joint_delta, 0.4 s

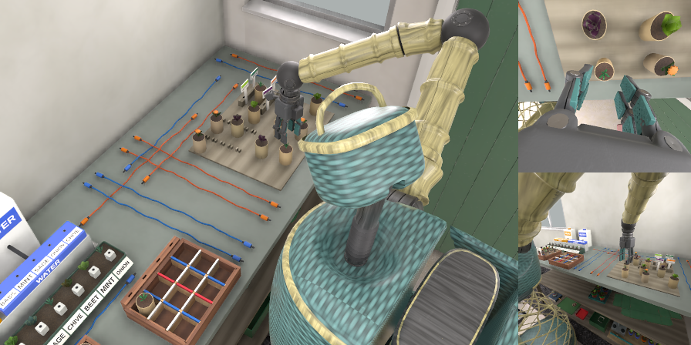R joints 168 63 -2 123 -74 -64 -138, 543 -490 949, 0 0 -100, -18 -98 1, 49. Torso joints 613. Base. Camera -104 493 2060, 41 -53 -75, -78 -62 1

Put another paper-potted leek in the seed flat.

R480500502500489515506517 B500500500
